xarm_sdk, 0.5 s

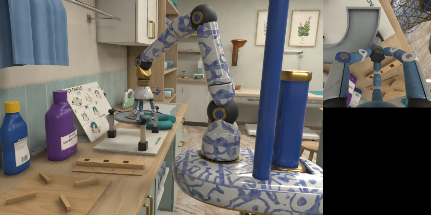R 397 -166 163, 0 -1 -100, -42 91 -1, 27, tips 0 -22 146, 20 11 146, -17 10 146. Base. Camera 121 964 452, 16 -97 -20, -98 -17 2
arm.set_servo_cartesian([396.5, -166.0, 162.7, -179.6, 0.1, -155.2])
arm.set_gripper_position(163)
arm.move_thumb(0.0, -22.1, 146.2)
arm.move_index(19.7, 10.9, 146.3)
arm.move_middle(-17.4, 10.3, 145.8)
base.move(0.0, 0.0, 0.0)

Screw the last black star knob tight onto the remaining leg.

arm.set_servo_cartesian([395.8, -165.8, 162.3, -180.0, 0.1, -223.6])
arm.set_gripper_position(69)
arm.move_thumb(0.0, -6.5, 139.1)
arm.move_index(-0.9, 0.3, 135.3)
arm.move_middle(0.6, -0.4, 135.8)
base.move(0.0, -0.1, 0.0)
